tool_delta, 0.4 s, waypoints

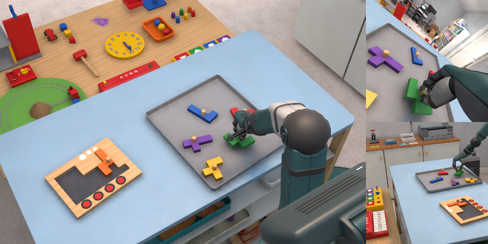R 192 1220 969, 2 100 4, -17 -4 99, 6, tips 15 35 124, 24 57 126, 6 55 125. Base. Camera 1277, 0 77 64, 100 0 0

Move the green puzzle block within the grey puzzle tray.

R501500520501500500494t501507498i499494498m500499499 B500500500
